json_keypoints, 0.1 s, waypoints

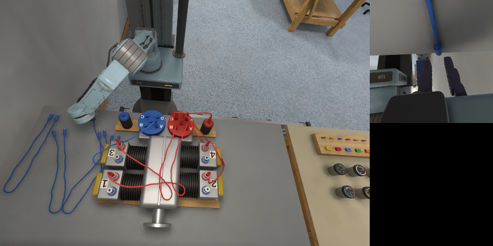R 433 -241 46, -50 -17 -85, 33 -94 0, 21. Base. Camera 900 172 883, -47 7 -88, -3 99 10
{"arm": {"points": [493.5, -220.0, 148.3, 426.7, -221.3, 46.5, 440.3, -260.4, 46.5]}, "base": [0.0, 0.0, 0.000]}

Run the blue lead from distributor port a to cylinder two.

{"arm": {"points": [492.8, -219.4, 148.3, 426.5, -220.9, 46.2, 440.2, -260.0, 46.2]}, "base": [0.0, 0.5, 0.000]}
